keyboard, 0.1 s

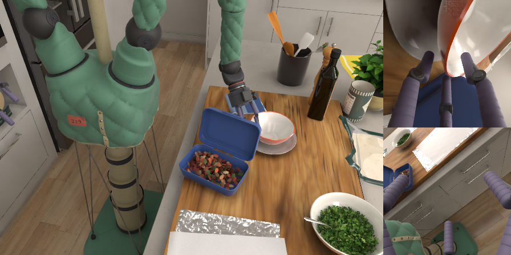R -458 530 641, 75 47 -46, -47 -11 -88, 102. L 226 801 927, 32 71 -62, 91 -41 0, 43. Camera 905, 1 65 76, 100 -1 0

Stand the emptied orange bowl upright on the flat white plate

L> a2 r8 w4
